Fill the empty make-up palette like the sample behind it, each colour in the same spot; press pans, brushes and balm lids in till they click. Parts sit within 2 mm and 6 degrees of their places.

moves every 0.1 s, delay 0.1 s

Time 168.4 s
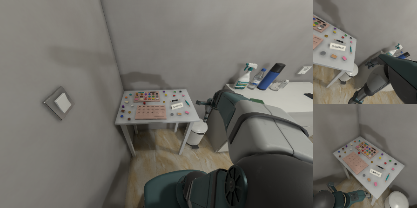C543 R575617353499600500542500591096t515488623i521606624m504606625e532535249

hold
Rm500498500
Ri498500500m500481499
Ri496500500m500456485
Ri495500500m501444462
Rm502457456
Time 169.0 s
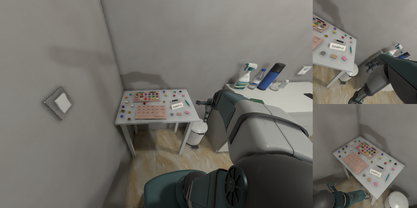C543 R575616353499600500542500591086t515488623i519605624m504574618e532535249

Ri498500500m502481468
hold
Rm501498493
Rt500501500i499499500m500500495
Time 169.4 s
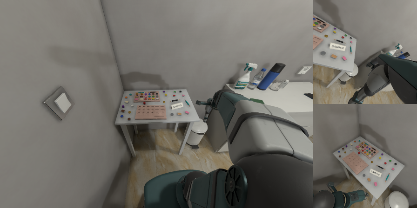C543 R575616353499600500542500591071t515488623i516605624m506544579e532535249

R502503505t500511501i499489501
R506507513t500514501
R510514520t500515501i500485501
R512522522t500513500i500487500
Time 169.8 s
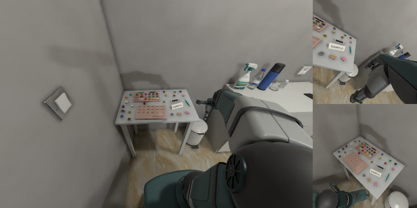C543 R576619357499600500542500591055t515499624i515595625m506544575e533535252

R512527523t500513500i500487500
R512528524500499499500t500503500i500499500
R511523522t500514499i501488499m500500498
R509515518t500504500i500496500m500499500
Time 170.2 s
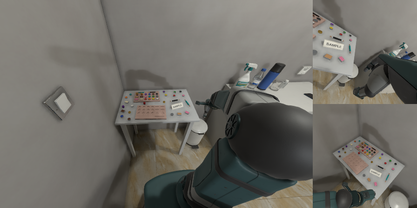C543 R581630367500600499542501591038t515510624i515584625m506544574e540534267

R506508512m500499500
R503503505t501510499i501489499m500500499
Rt500499500i500501500m500501500
hold
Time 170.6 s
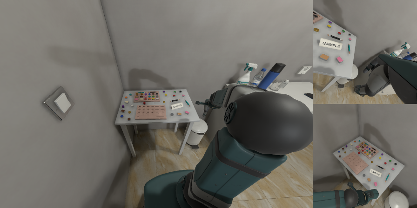C543 R583633371500600500542500591023t516520624i516573625m506543573e543535275

Rm500500501
hold
B505500507
B518500522
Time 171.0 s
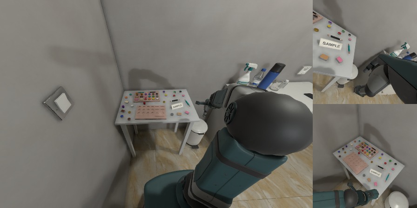C543 R583633371500600500542500591030t515515624i515578625m506544574e543534275

R499501502 B533501541
B544502555
B548503561
R500499499 B547503558
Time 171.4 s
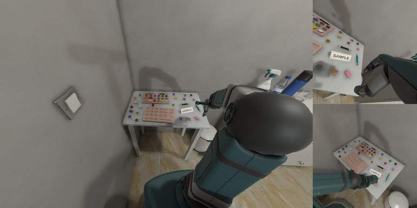C543 R583633371500600500542500591030t515515624i515578625m506544574e544534272

B539502548
B527501532
B512500514
R501499498
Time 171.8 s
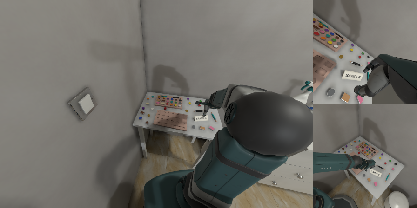C543 R583633371500600500542500591030t515515624i515578625m506544574e544534273

hold
hold
hold
hold
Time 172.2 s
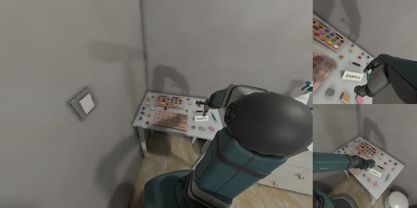C543 R584633371500600500542500591030t515515624i515578625m506544574e543534274

hold
R505502512
R510505526
R514511537
R516516542500499500500
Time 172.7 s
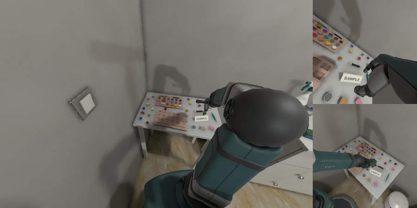C543 R586634376500600500542500591031t515515624i515578625m506544574e546535280

R517520544
R517523545
R516525544
R516525543
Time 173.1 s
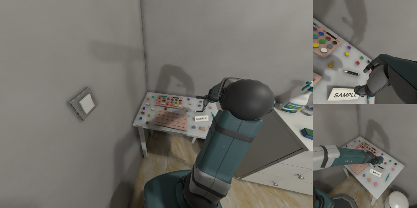C543 R593642394500600499541501591031t515515624i515578625m506544574e554542298

R516526543501499499500
R515525541
R513520535
R510514527
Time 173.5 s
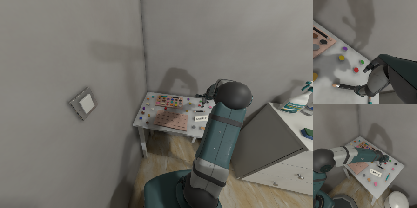C543 R599653412500600499540501592031t515515624i515578625m506544574e561555315

R506508518
R504504511
R502502506
hold
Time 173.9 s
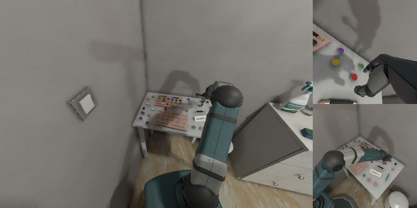C543 R603657421500600500540501592031t515515624i515578625m506544574e564562322

hold
hold
R499512506500499500500
R497524512
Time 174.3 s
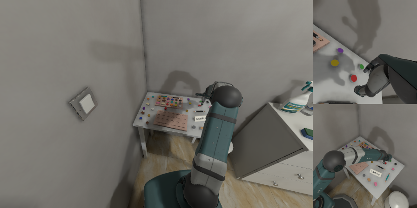C543 R603657422500600500540500592031t515515624i515578625m506544574e564562323

R498524510
R499515504
R500509500
R500508500
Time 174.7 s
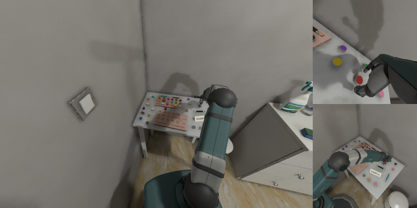C543 R602666425500600500539500592031t515515624i515578625m506544574e565568327

R500508500
R500506500
R500505500
R500505499
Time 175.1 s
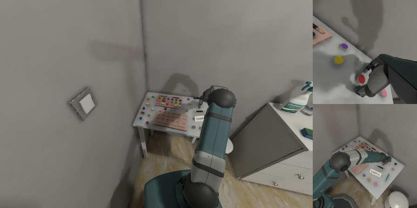C543 R602668425500600500539500592030t515515624i515578625m506544574e565569328

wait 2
R500501499
R499498499t500505500i500495500
R500497499i500495500
Rt500505500
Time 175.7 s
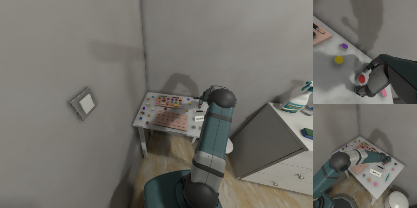C543 R602668425500600500539500592030t515516624i515578625m506544574e565569328

Rt500504500i500496500
Rt500504500i500496500
Ri500496500
Rt500504500i500496500
